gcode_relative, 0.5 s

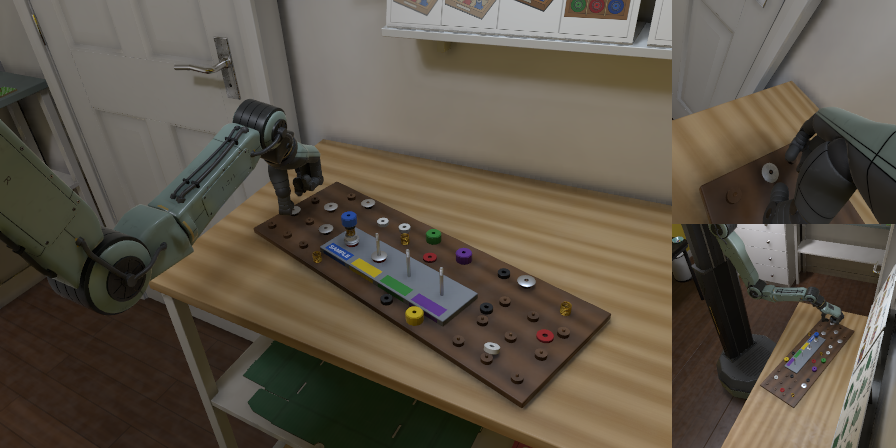R 604 265 845, 0 -1 -100, 79 61 -1, 20, tips 22 28 129, 23 84 131, 8 52 89, -13 48 80. Base. Camera 142 -632 1473, 43 70 -57, 80 -58 -12

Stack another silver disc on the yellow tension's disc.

G91 G1 X-1.2 Y10.2 Z-10.1
